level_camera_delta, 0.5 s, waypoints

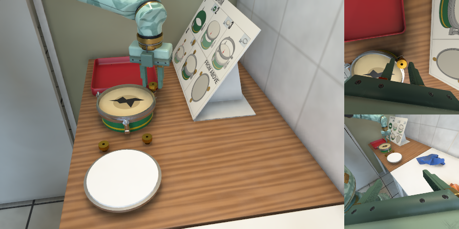R -210 228 -40, 36 47 81, 93 -11 -35, 110. L -56 424 692, 1 100 2, 98 0 -21, 36. Base. Camera 504, 0 62 79, 100 0 0

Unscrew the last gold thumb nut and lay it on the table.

R500500500 L501500500500621502500 B500500500
